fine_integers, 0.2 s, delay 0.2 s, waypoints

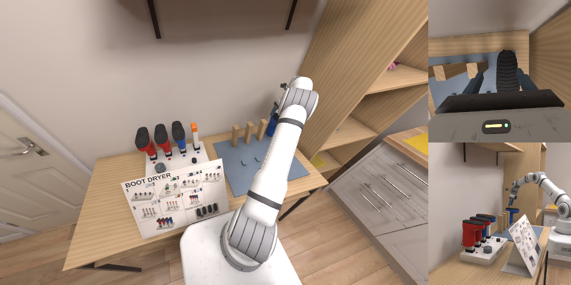R 625 -495 236, 26 0 -97, 0 -100 0, 75. Base. Head -17 47. Camera 0 126 792, 65 -20 -73, -29 -96 0
62502,-49470,23582,-31126,-59,-4098,7467,0,0,0,-2965,8213

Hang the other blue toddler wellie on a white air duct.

62433,-51339,22500,-31124,-38,-4169,7467,-70,-3,2,-2961,8213
